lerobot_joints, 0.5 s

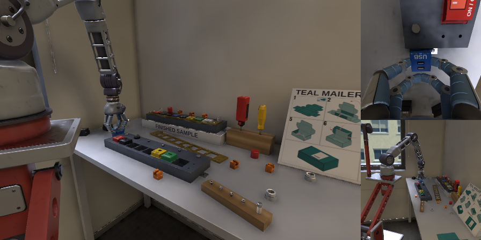R joints 26 53 106 0 21 -145, 701 -237 47, -1 0 -100, -49 87 0, 32, tips 19 -24 145, 18 25 146, -18 4 141, -18 -4 141. Torso joints 513. Camera -221 -188 324, 88 -39 -25, -41 -91 -1
{"j1.pos": 26.4, "j2.pos": 53.1, "j3.pos": 106.0, "j4.pos": -0.4, "j5.pos": 21.2, "j6.pos": -145.3, "grip.pos": 26, "thumb_x.pos": 18.6, "thumb_y.pos": -23.9, "thumb_z.pos": 144.8, "index_x.pos": 18.4, "index_y.pos": 24.5, "index_z.pos": 145.6, "middle_x.pos": -18.4, "middle_y.pos": 4.5, "middle_z.pos": 140.8, "ring_x.pos": -18.4, "ring_y.pos": -4.2, "ring_z.pos": 140.7, "t1.pos": 512.9}

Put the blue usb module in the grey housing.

{"j1.pos": 30.1, "j2.pos": 38.1, "j3.pos": 114.1, "j4.pos": -0.1, "j5.pos": 28.0, "j6.pos": -124.7, "grip.pos": 14, "thumb_x.pos": 18.5, "thumb_y.pos": 18.4, "thumb_z.pos": 118.3, "index_x.pos": 18.4, "index_y.pos": -33.9, "index_z.pos": 99.6, "middle_x.pos": -18.4, "middle_y.pos": -37.2, "middle_z.pos": 102.4, "ring_x.pos": -18.4, "ring_y.pos": 37.4, "ring_z.pos": 102.3, "t1.pos": 513.1}
